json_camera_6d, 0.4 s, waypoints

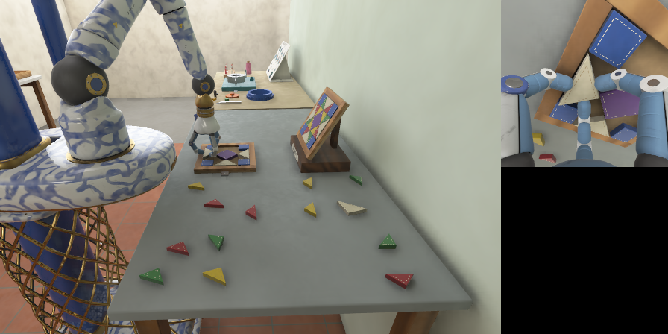R -153 -48 1013, 0 88 48, 100 -1 1, 30, tips 0 -24 132, 20 11 132, -20 11 133. Base. Camera 470, -1 -87 -49
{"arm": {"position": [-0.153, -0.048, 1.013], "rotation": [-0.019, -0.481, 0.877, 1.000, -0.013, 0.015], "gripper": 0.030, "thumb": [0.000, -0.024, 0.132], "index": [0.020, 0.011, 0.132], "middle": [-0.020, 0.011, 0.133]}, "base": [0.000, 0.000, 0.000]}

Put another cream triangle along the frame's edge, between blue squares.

{"arm": {"position": [-0.153, -0.045, 1.015], "rotation": [-0.018, -0.482, 0.876, 1.000, -0.013, 0.013], "gripper": 0.015, "thumb": [0.000, -0.022, 0.131], "index": [0.018, 0.009, 0.131], "middle": [-0.018, 0.009, 0.131]}, "base": [0.000, 0.000, 0.000]}
